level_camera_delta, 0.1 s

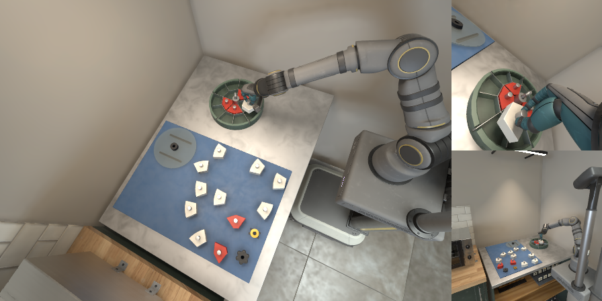R 15 742 493, 0 100 -1, -70 0 71, 4, tips 13 28 105, 13 51 106, 5 37 55. Base. Camera 855, -10 93 36, 99 10 0

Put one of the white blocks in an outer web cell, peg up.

R510498538501526499496t501508498i501493498m500500500
